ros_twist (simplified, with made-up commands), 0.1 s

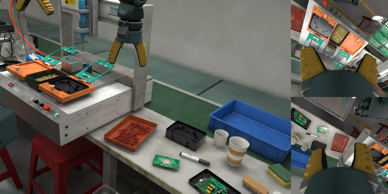R 342 -473 398, 1 1 -100, -24 97 1, 64. L 535 -29 463, 0 0 -100, 0 100 0, 87. Camera -369 -688 649, 88 18 -44, 25 -97 9

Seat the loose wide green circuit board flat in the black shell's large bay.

right_twist: {linear: {x: 0.041, y: -0.155, z: -0.124}, angular: {x: -0.03, y: -0.07, z: 0.67}}
right_gripper: {position: 0.063}
left_twist: {linear: {x: 0.000, y: 0.028, z: -0.001}, angular: {x: 0.00, y: 0.00, z: 0.00}}
left_gripper: {position: 0.087}
